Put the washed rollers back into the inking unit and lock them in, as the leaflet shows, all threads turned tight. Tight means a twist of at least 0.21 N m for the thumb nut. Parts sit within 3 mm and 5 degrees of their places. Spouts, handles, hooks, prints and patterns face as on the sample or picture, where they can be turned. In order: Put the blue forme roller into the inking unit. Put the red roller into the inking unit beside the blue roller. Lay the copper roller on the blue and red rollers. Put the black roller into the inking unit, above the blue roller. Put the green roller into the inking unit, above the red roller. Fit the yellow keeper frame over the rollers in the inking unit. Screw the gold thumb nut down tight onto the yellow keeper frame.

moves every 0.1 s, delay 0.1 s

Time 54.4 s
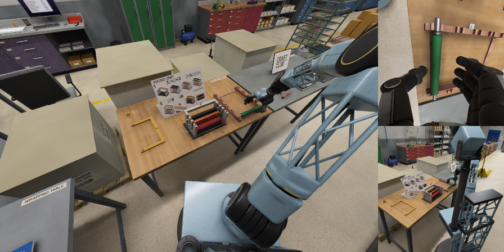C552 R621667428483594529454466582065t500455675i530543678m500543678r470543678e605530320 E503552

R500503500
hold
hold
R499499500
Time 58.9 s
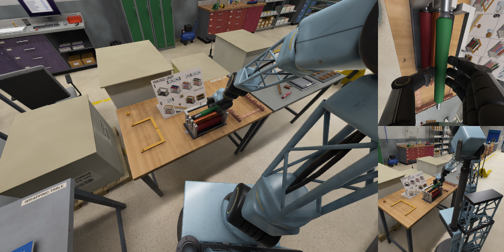C552 R541641398485588544453454575022t500476675i530522677m500522677r470521678e559503279 E503552

R495511498500500501500
R499506499
hold
hold
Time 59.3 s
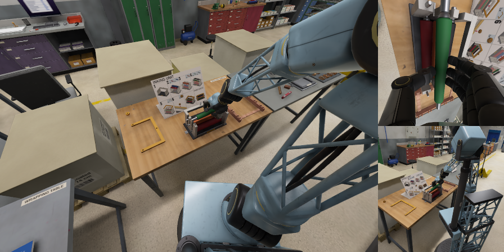C552 R537646396484588545454454575022t500476675i530522677m500522677r470521678e559504282 E503552

hold
R501498500
hold
hold
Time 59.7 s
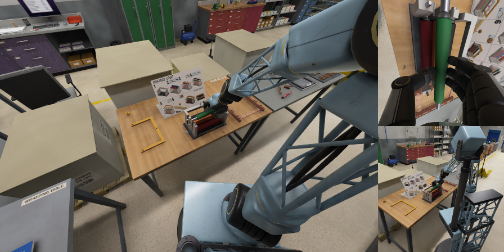C552 R537646396484588545454453575022t500476675i530522677m500522677r470521678e559504282 E503552

hold
R499505501501500499500
R498512502
R499518502
R500517500
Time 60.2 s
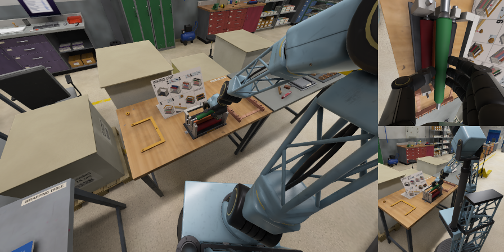C552 R537648396485588545453453575022t500476675i530522677m500522677r470521678e560504285 E503552

R500514498
R499510499
R497508498
R497507497
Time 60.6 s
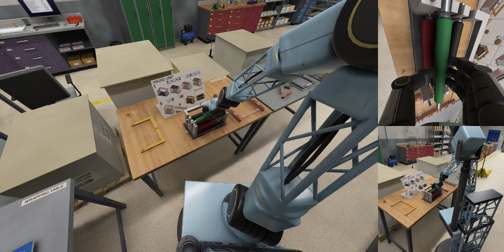C552 R536655396485588545453453575022t500476675i530522677m500522677r470521678e562506291 E503552

R498508498499500502500
R500509500498501504500
R502514500497500505500
R502517501498500505500
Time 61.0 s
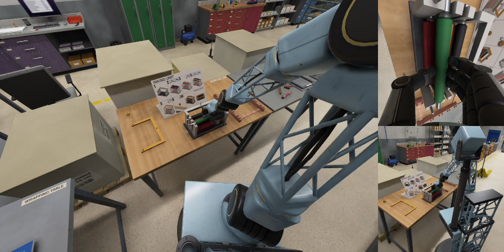C552 R535659396483588544455453576022t500476675i530522677m500522677r470521678e565507295 E503552

R502516501
R502510501
R499503499t500528488i500484495r500483494
R500500499
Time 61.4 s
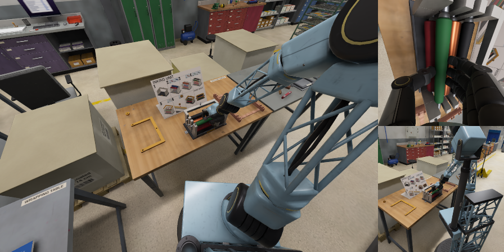C552 R536666396479588542457453577022t500476675i530522677m500522677r470521678e572511302 E503552

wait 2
R500498500t500524490i500487496m500487496r500486495
R500499500t500510496i500494498m500494498r500494498
R500498500t500500499i500501500m500501500r500501500
R500496499t500499500
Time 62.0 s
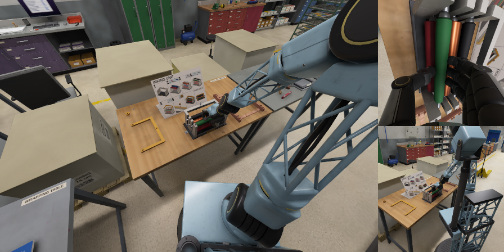C552 R536666396479588542457453577023t500476675i530522678m500522678r470521678e573511303 E503552

R501489498i500501500m500501500r500501500
R501479497t500501500i500501500m500501500r500501500
R502465497t500499500i500503500m500503500r500503500
R502455497t500494500i500507500m500507500r500508500
